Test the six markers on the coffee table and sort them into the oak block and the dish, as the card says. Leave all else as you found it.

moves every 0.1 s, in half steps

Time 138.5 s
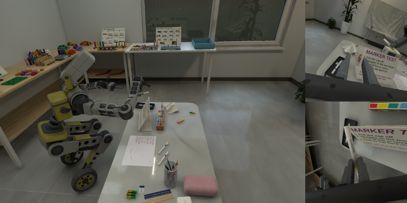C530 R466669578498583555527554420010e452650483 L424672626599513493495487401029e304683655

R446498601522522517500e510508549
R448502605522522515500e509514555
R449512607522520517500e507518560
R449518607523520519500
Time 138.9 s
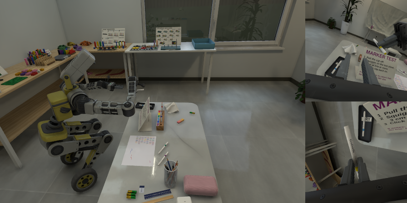C530 R453670604497572570504570429010e454652495 L424672626599513493495487401029e304683655

R451520609523520519500
R454522604523518519500
R465522579516514514500
R478516551511508509500
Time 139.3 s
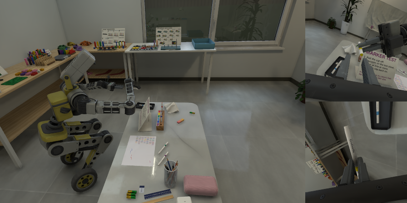C530 R444674624497561579487578439010e453659510 L424672626599513493495487401029e304683655

R491508525
R499504506502502502500
R502500500
hold
R500500500
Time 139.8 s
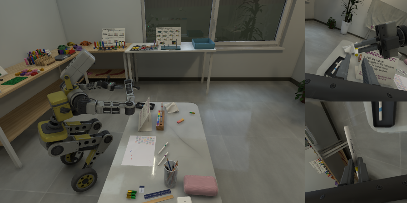C530 R443675626498559580485579441010e452661512 L424672626599513493495487401029e304683655

B500500496
B500500489
B500500481
B500500473
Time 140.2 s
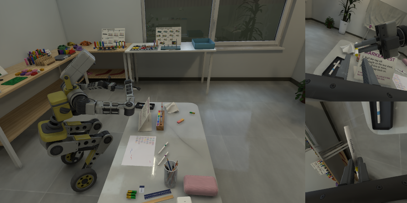C530 R446675622500559580483579441010e452660508 L426672624599513490492487401029e308683656

B500500465
R502500498 L502500498 B500500458
B500500452
B500500445
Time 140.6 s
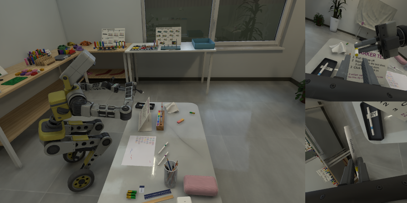C530 R456675608510559580476579444010e447660494 L436672611597513478479487403029e323683659

B500500439
B500500434
B500500430
B500500426
